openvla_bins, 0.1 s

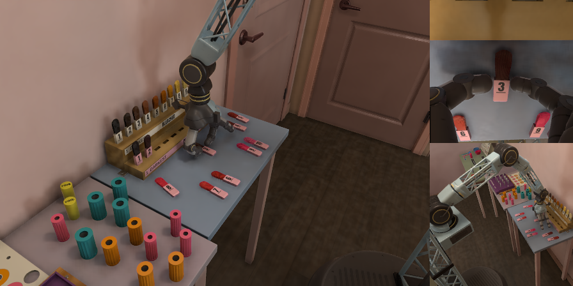R -38 17 1070, 3 80 60, 55 -51 66, 23, tips 0 -24 158, 30 124 157, 0 22 160, -30 125 157. Camera 1464, 5 -80 -60

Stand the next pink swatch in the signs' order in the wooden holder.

128 128 128 129 129 127 25 128 130 128 128 128 128 128 127 128 128 128 128
